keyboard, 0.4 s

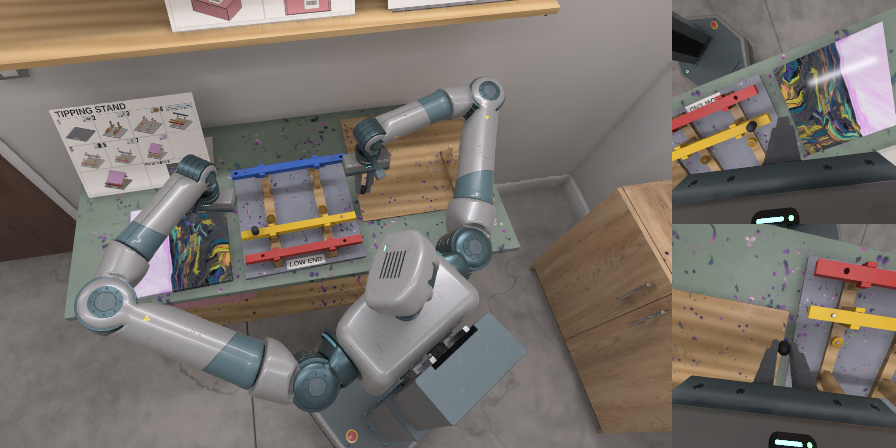R 101 1112 706, 0 100 0, -98 1 -21, 21. L -309 1061 547, -1 100 0, -100 -1 3, 0. Base. Camera 1228, 1 89 46, 100 -1 0

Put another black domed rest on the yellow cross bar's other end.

R> a50 r4 s50 x21 L> d59 f21 w12 q10
